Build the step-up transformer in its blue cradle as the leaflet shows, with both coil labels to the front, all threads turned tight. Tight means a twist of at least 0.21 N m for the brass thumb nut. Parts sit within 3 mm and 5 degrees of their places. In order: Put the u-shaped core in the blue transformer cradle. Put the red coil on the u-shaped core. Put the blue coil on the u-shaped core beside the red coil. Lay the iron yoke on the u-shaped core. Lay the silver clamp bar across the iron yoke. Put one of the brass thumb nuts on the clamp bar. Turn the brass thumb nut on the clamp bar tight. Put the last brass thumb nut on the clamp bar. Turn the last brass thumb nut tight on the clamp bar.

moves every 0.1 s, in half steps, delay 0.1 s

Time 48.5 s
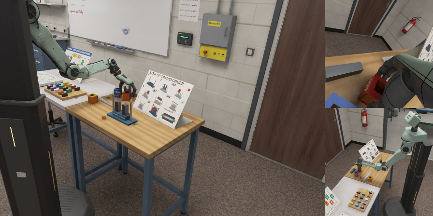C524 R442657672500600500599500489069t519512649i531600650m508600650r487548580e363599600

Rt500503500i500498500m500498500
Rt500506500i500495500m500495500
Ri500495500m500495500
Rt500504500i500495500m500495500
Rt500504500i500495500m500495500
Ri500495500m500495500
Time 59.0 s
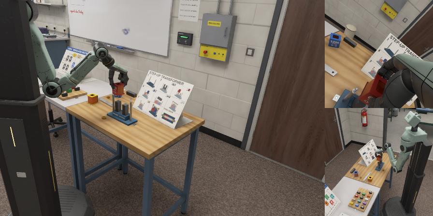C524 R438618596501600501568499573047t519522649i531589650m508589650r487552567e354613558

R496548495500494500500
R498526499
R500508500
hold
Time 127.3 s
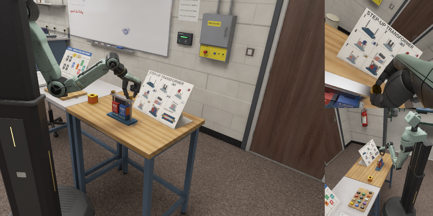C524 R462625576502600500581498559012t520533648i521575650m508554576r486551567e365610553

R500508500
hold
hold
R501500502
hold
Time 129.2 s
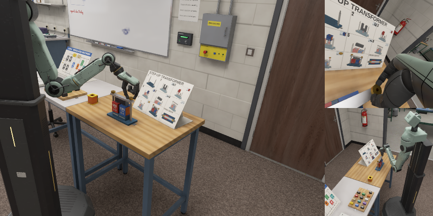C524 R463626576502600500600498500012t519533648i521574650m508554576r486551567e358612558

Rt501504499i500496499
Rt500500499i500501500
R500502500t500500499
Rt500499500i500501500
Ri500501500
Rt500497500i499503499
Rt501495501i499507500m500499503r500499503
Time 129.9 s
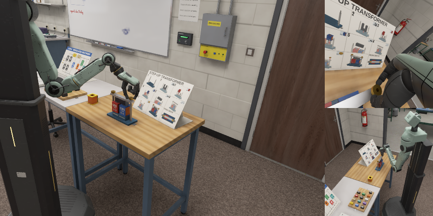C524 R463626576502600500600498500016t518530648i521577650m508554576r486551567e358612558

Ri499507500m500497505r500497507
Rt501498501m500499508r500498509
R498500501t501501500r500498507
R487504500501500502500t500502500m500500504r500500505
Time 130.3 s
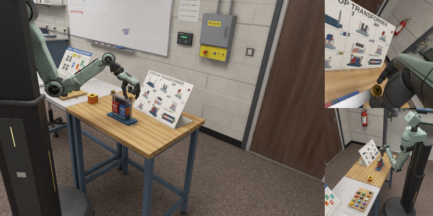C524 R463626576502600500600498500023t519526649i520584650m508551581r487549574e358612558

R477508499501500504500m500500503r500500503
R471506486m500500503
R465502475m500500503r500500501
R464502478m500500503
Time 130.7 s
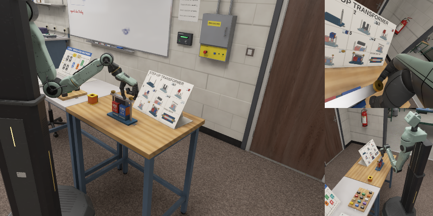C524 R459627575501600500600499500024t519527649i519590650m508552586r486548579e354613557

R463502488i501490499m500501502
R471500507i501488499
R482500524i502486499
R498500540i502488499
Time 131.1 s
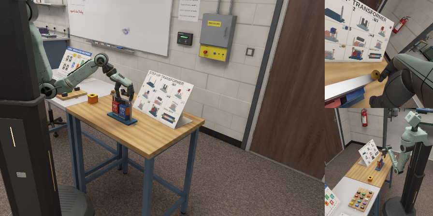C524 R452627571501600500600499499025t519527649i519590650m508552589r486548579e348614556

R511502551i501490499
R526504551i500501500
R535506533i499508502
R534504508i498511502
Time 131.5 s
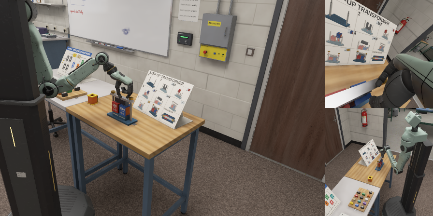C524 R453627579501600500600499499015t519527649i522572648m508553589r486548579e351613558

R524500489i498509501
R509496476
R499498469i499504500
R487500464
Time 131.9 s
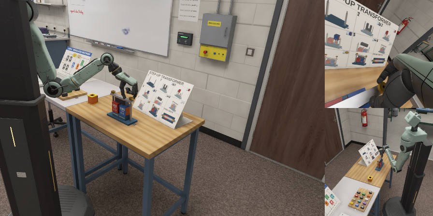C524 R459627579500600500600500500023t519527649i520586650m508553589r486548579e355612558

R474500464
R467500475i500492499
R465502488i501489499
R471500509i501487499
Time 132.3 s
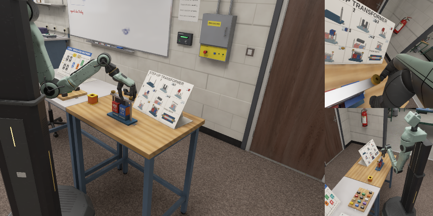C524 R455627572501600500600499500026t519527649i518594650m508553589r486548579e351613556

R482500524i501487499
R497500539i501489499
R511502551i501493499
R525504547i499503501
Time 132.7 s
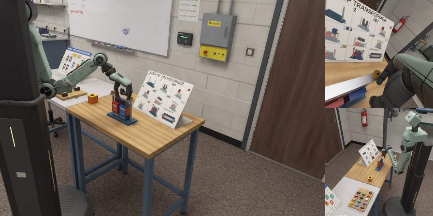C524 R451627573501600500600499498017t519527649i521576649m508553589r486548579e348614556

R533504532i498509502
R532504509i498512502
R526502490i498512502
R512498478
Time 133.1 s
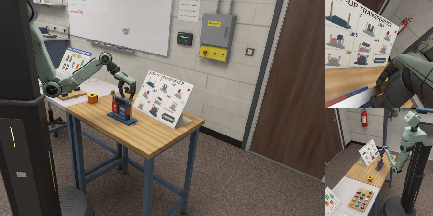C524 R457627581500600500600500500019t519528649i520579649m508553589r486548579e354613559

R499498469i499506501
R486500467i499502500
R475500466i499498499
R469500474i500493499
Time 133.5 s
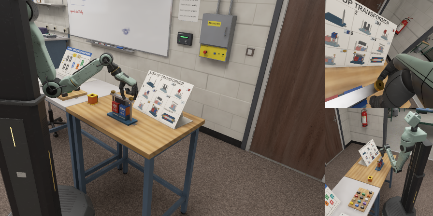C524 R458627575501600500600499500026t519528649i519593651m508553589r486548579e354613557

R467500487i501489499
R471500507i501488498
R482502524i501487498
R497500539i501488498
